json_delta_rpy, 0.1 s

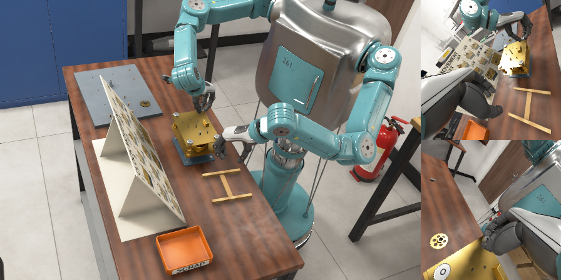R 434 -137 974, -6 0 -100, -99 -11 6, 9, tips 15 34 124, 24 58 125, 6 58 124. L 559 123 1031, -1 0 -100, -42 91 0, 33, tips 16 -23 124, 21 -71 126, 4 -71 126. Base. Camera 1267 646 1892, -55 -48 -68, -73 67 12

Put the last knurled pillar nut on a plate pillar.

{"right": {"rotation": {"roll": -0.1, "pitch": -0.3, "yaw": -4.5}, "grip": 0.00}}
